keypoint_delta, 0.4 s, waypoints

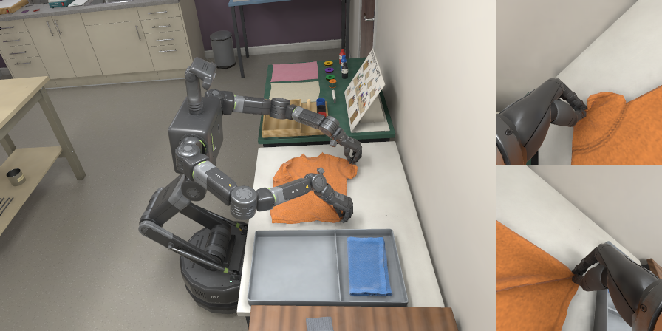R 229 1274 1241, 2 100 -1, 99 -2 -17, 0, tips 15 39 125, 22 51 126, 8 51 126, -13 47 122, -28 49 110. L 334 1266 1577, 1 100 0, -98 1 17, 0, tips 14 -38 125, 21 -50 126, 5 -50 125, -13 -47 121, -28 -49 110. Base. Camera 1305, -8 61 79, 99 13 0

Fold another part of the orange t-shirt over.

R473481504522500496522496496t505536481i497479490m497488494r500500500l500500500 L463459507514501497514498497t505463481i498522490m500509495r500500500l501499500 B500500500
